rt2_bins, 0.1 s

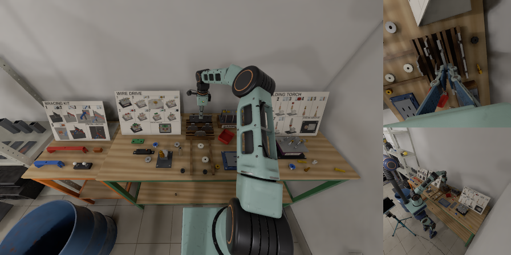R 665 77 124, 1 0 -100, 100 1 1, 6. Base. Camera 0 136 730, 67 1 -74, 1 -100 0

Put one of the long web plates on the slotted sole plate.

0 118 118 141 128 128 128 255 128 128 128
